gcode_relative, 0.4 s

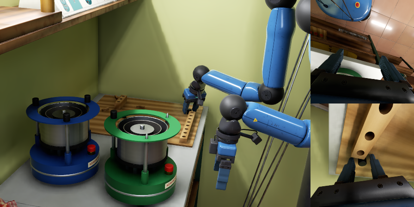R 363 -461 29, 16 -36 -92, 91 41 0, 40. L 282 235 100, 6 0 -100, 0 100 0, 94. Base. Camera 429 1271 719, 5 -93 -36, -100 -8 5

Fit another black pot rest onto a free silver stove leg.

T1 G91 G1 X-0.1 Y-0.1 Z-0.9 A0.4 B-0.2 C0.0 S1.2
